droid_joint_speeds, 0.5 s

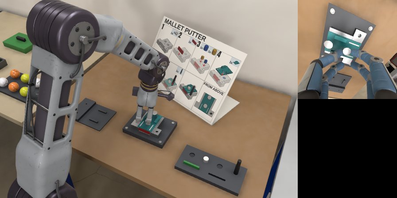R joints 8 18 116 9 49 143, 756 -35 76, -5 12 -99, -92 -39 0, 18, tips 19 -18 146, 18 17 146, -18 16 146, -18 -16 146. Torso joints 332. Base. Camera 108 -421 842, 65 36 -67, 48 -88 -1

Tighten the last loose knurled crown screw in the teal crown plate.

[-0.07, 0.03, -0.04, -0.33, 0.12, -1.93, 0.83, 0.000, 0.000, 0.000, 0.000, 0.000, 0.000, 0.000, 0.000, 0.000, 0.000, 0.000, 0.000, 0.000, 0.000, 0.000, 0.000]
